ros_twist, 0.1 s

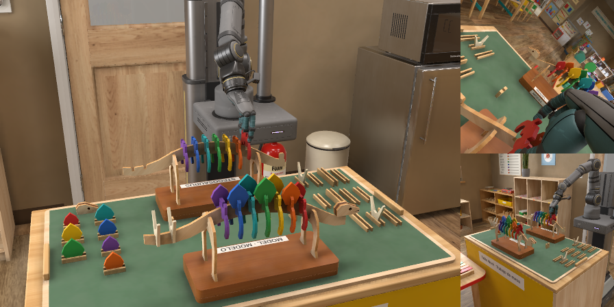R 446 -101 194, 0 0 -100, 100 -1 0, 28, tips 13 10 104, 13 65 105, 5 36 57. Base. Camera 1583 -530 653, -87 30 -39, 32 95 0

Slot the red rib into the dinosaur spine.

twist: {linear: {x: 0.000, y: 0.000, z: 0.000}, angular: {x: 0.00, y: 0.00, z: 0.00}}
gripper: {position: 0.013}
thumb: {thumb_x: 0.018, thumb_y: 0.004, thumb_z: 0.008}
index: {index_x: 0.000, index_y: 0.000, index_z: 0.000}
middle: {middle_x: 0.000, middle_y: 0.000, middle_z: 0.000}
cmd_vel: {linear: {x: 0.000, y: 0.000}, angular: {z: 0.00}}
